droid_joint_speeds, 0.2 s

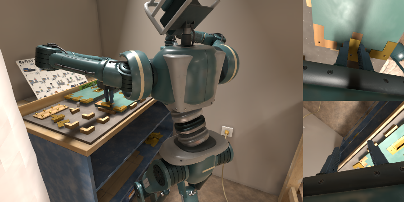R joints 107 41 -80 117 -69 103 -101, 359 -139 228, 0 0 -100, 0 100 0, 60. L joints 113 57 -118 121 -84 77 7, 384 238 74, 0 1 -100, -80 -59 0, 21. Torso joints 374. Base. Camera -559 440 461, 83 -41 -39, -44 -90 -1

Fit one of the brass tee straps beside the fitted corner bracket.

[0.00, 0.00, 0.00, 0.00, 0.00, 0.00, 0.00, 0.45, -0.09, -0.09, -0.01, -0.02, -0.06, -0.08, 0.10, 0.90, 0.000, 0.000, 0.000, 0.00]
